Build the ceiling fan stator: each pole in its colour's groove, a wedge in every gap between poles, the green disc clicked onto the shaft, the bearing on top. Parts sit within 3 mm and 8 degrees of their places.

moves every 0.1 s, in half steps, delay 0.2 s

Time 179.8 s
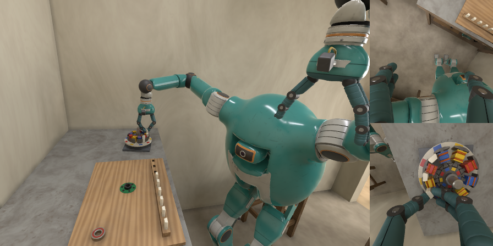C520 R455598486502600501400502493007t500488646i512508646m488516647e512533531 L571526336500600501440499580126t500575645i512426647m488426647e623504299

hold
Rt500501500
Ri500499500
hold
Rt500501500
R500500500t500500499i500500499
R500490500t500498500i500502500m500502500
R500476500t500497500i500503500m500503500
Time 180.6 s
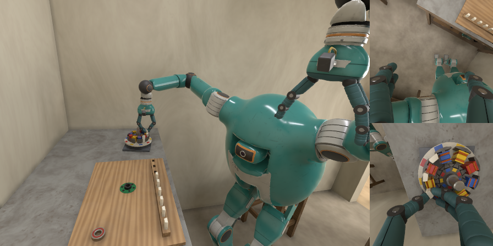C520 R455599486501600501400501491007t500488646i512508646m488516646e512533531 L571526336500600501440499580126t500575645i512426647m488426647e623504299

R502462490t500496500i500504500m500505500e497506500
R507458477500502500500t500493500i500508500m500506500
R515466449500508500500i500508500m500503500
R527480416502512499500m500499500
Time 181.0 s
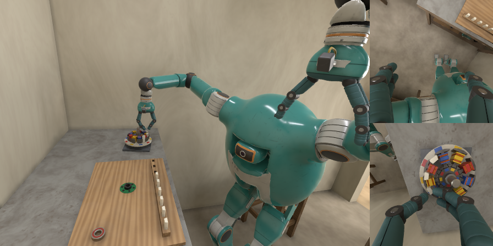C520 R455594485501600501400502491013t500485646i512511646m488518646e512533531 L571526336500600501440499580126t500575645i512426647m488426647e623504299

R534492393502514499500
R538500382500514500500
R540500378498516501500
R538500379500516500500
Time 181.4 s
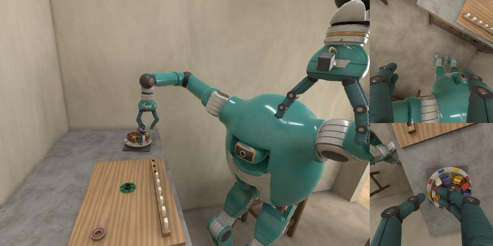C520 R460589469501600502400502499023t500479646i512518646m488520646e504531527 L571526336500600501440499580126t500575645i512426647m488426647e623504299

R539500376499516498500
R540500378497518500500
R540502378498518501500e431480399
R538504379500516500500
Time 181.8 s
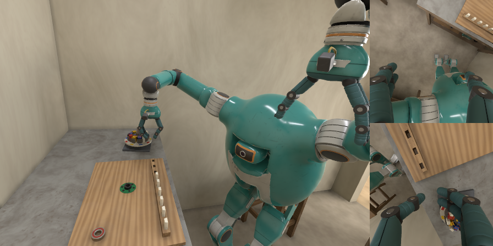C520 R468589442501600501400501510023t500479646i512519646m488519646e488528513 L571526336500600501440499580126t500575645i512426647m488426647e623504299

R538516382498516501500
R536538386498516501500
R531546405498512501500
R521538437499508498500e482502430
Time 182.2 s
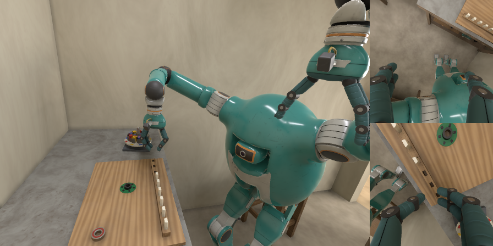C520 R475590419501600501402501521023t500479646i512519646m488519646e474524489 L571526336500600501440500580126t500575645i512426647m488426647e623504299

R510526468499506498500e493500462
R503510487e497502487
hold
R500500500
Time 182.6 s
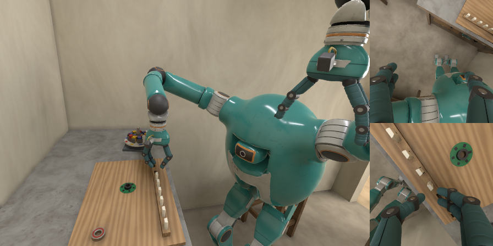C520 R481599400501600501404501529023t500479646i512519646m488519646e469525472 L571526336500600501440499580126t500575645i512426647m488426647e623504299

hold
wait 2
R500506503t500502499
R500514503498500501500t500506498i500497499m500497499
R500528503t500502499i500500501m500500501
